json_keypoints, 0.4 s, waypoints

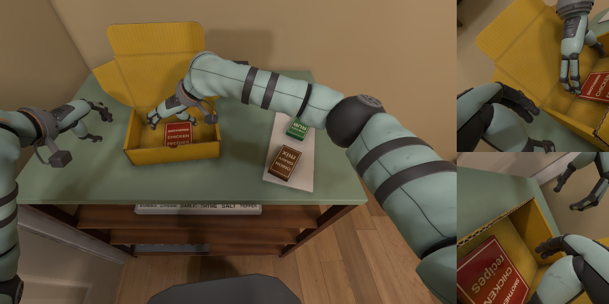R 561 82 64, 26 3 -96, -1 100 3, 81, tips 13 -16 100, 18 94 101, 3 96 102. L 509 231 124, 32 -13 -94, -88 33 -34, 36, tips 12 -15 104, 18 -64 105, 3 -63 105. Base. Camera 158 -9 466, 59 -9 -80, -12 -99 2
{"right": {"points": [529.8, 78.7, 179.4, 562.1, 32.1, 62.3, 560.7, 132.6, 65.1], "thumb": [13.2, -16.2, 99.8], "index": [17.6, 94.4, 101.1], "middle": [3.5, 95.6, 101.8]}, "left": {"points": [470.1, 246.0, 236.4, 483.8, 240.1, 114.0, 533.3, 221.7, 133.4], "thumb": [12.1, -14.8, 104.2], "index": [18.0, -63.9, 105.1], "middle": [3.1, -63.3, 105.2]}, "base": [0.0, 0.0, 0.000]}

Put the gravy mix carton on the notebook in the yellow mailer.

{"right": {"points": [530.6, 78.7, 237.7, 563.0, 32.3, 120.6, 561.6, 132.4, 123.4], "thumb": [13.9, -16.5, 99.5], "index": [17.5, 94.1, 101.1], "middle": [3.6, 95.2, 102.2]}, "left": {"points": [469.4, 245.8, 237.0, 483.0, 240.3, 114.6, 532.6, 221.8, 134.0], "thumb": [11.5, -15.2, 104.1], "index": [18.0, -64.0, 105.0], "middle": [3.1, -63.5, 105.3]}, "base": [0.1, 0.1, 0.000]}
